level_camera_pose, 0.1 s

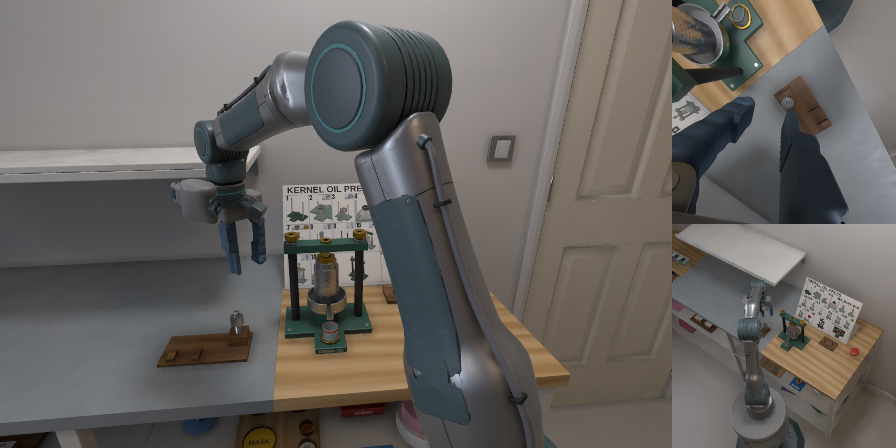R -201 323 635, 0 100 2, -74 1 -67, 37. Base. Camera 515, 0 35 94, 100 1 0
R450581409500600502426501433037 B500500500

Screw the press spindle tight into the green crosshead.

R447592407500600502445501417037
